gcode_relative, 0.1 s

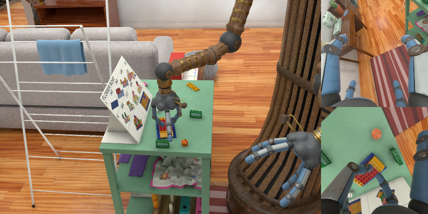R 636 -154 839, 1 1 -100, 93 -36 1, 22, tips 0 -21 179, 142 0 161, 0 20 179, -144 0 159. L 588 492 1043, 71 -27 -65, -29 -95 8, 195, tips 0 110 179, 110 0 179, 0 -110 179, -110 0 179. Base. Camera 1195 1073 1869, -33 -75 -57, -90 44 -7

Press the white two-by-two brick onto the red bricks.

T1 G91 G1 X-0.2 Y-0.1 Z1.3 A0.0 B0.0 C0.0 S20.1
T2 G91 G1 X0.5 Y0.0 Z-0.2
